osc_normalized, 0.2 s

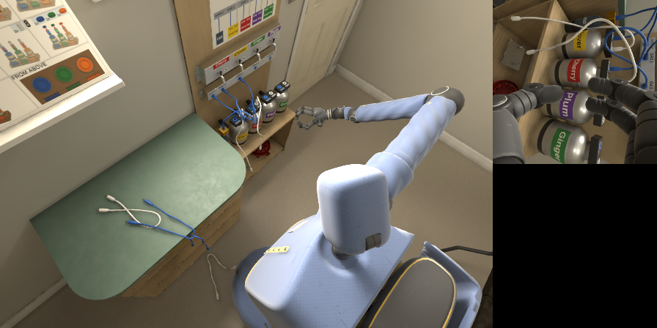R 593 -701 766, 69 57 -45, 45 14 88, 30, tips 0 -27 159, 15 26 160, -15 26 160. Base. Camera 152 232 1950, 32 -36 -88, -69 -72 5

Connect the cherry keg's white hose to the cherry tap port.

[-0.054, 0.074, -0.200, -0.394, -0.207, 0.228, 0.60, 0.000, 0.000, 0.000, 0.000, 0.000, 0.000, 0.000, 0.000, 0.000, 0.000, 0.000, 0.000]
